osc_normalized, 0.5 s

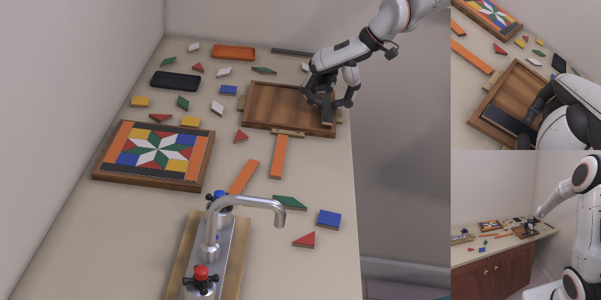R 648 -4 32, -1 -1 -100, 97 23 -1, 8, tips 24 44 155, 26 84 157, 9 63 95, -14 59 84, -31 57 77. Base. Camera 395 1387 768, 29 -79 -54, -92 -39 7

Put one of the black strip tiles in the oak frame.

[0.002, 0.002, -0.005, -0.005, 0.006, -0.005, 1.00, 0.005, 0.027, -0.011, 0.005, -0.024, -0.010, 0.000, 0.001, -0.018, 0.002, 0.010, -0.023, -0.002, 0.005, -0.016, 0.000, 0.000, 0.000]
